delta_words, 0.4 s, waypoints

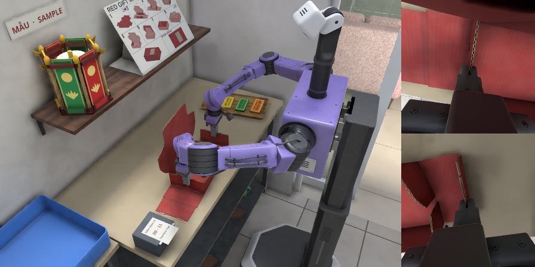R 30 1074 1322, 0 100 1, 39 0 92, 2. L -96 1097 1031, -1 100 0, 39 0 92, 2. Base. Camera 1947, -2 63 78, 100 3 0

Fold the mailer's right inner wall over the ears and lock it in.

R left 9 up 17 near 15 tipaway 8 tipright 4 close 2 L left 1 down 10 near 1 tipaway 0 close 2 B500500500
